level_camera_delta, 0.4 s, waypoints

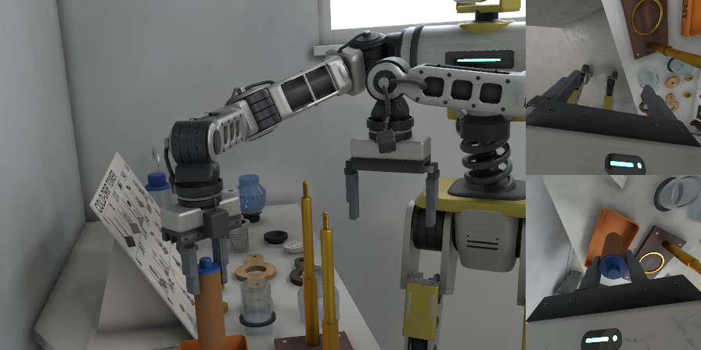R -107 384 913, 0 100 0, 74 0 67, 41. L 179 319 977, 0 100 0, -89 0 46, 110. Base. Camera 1307, -2 24 97, 100 6 0

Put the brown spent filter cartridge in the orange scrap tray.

R500524502500500500490 L501500499 B500500500
